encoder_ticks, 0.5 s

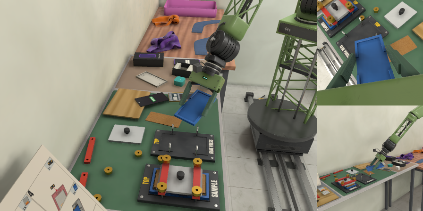R joints -3 57 83 -65 -2 -123, 1150 55 913, 65 6 -76, 17 -98 7, 82. Torso joints 708. Base. Camera 1780 543 1470, -57 -60 -57, -73 69 0
2020,2700,2994,1313,2026,645,82,708,0,0,2048

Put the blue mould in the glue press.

1974,2735,2902,1262,2233,869,76,708,0,0,2048
